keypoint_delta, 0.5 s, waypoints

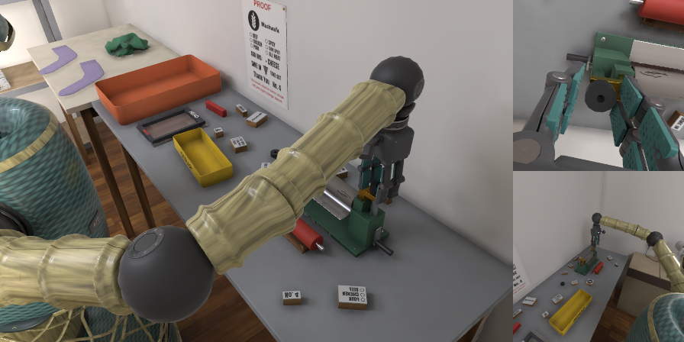R 217 541 632, -1 100 1, -46 -1 89, 40. Camera 722, -4 61 79, 100 6 0

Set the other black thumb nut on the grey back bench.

R500500502451499496550500501
